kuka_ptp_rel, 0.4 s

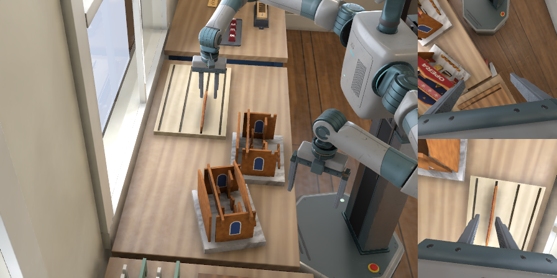R joints 96 45 -106 104 -88 77 -19, 600 -253 129, 0 1 -100, 97 -23 0, 44. L joints 102 84 -88 130 -80 100 -79, 399 445 257, 0 0 -100, -81 58 0, 128. Torso joints 721. Base. Camera 878 1407 1343, -13 -75 -65, -99 15 3

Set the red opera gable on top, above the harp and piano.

R: PTP_REL {A1 -1.37, A2 0.73, A3 -0.29, A4 -1.73, A5 -0.80, A6 -1.04, A7 -2.22}
